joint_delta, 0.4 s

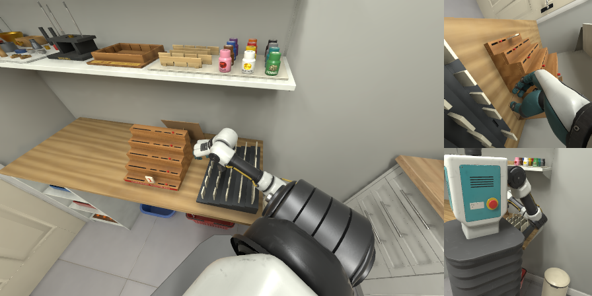R joints -2 37 121 37 -68 -36, 454 -338 126, 33 -31 -89, 69 73 0, 17, tips 15 31 125, 24 63 125, 6 63 125, -10 40 66, -22 39 59. Torso joints 441. Base. Head -45 46. Camera 48 -62 686, 49 -49 -72, -70 -71 0

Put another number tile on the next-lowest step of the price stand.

R460517467413554619501t500500500i500500500m500501501r500500500l500500500 B500500500 E501500
